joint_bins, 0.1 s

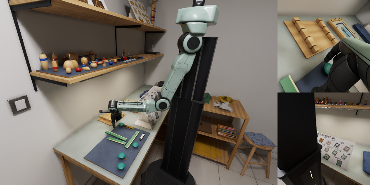R joints 55 12 78 -36 -91 91, 258 -463 76, 1 1 -100, -83 -56 -2, 52, tips 20 9 148, 20 107 150, 8 53 89, -13 48 80. Torso joints 820. Base. Camera 899 230 741, -76 -54 -38, -59 81 3

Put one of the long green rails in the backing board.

130 120 137 133 145 101 83 128 131 122 128 125 124 128 128 128 128 128 128 128 128 128 128
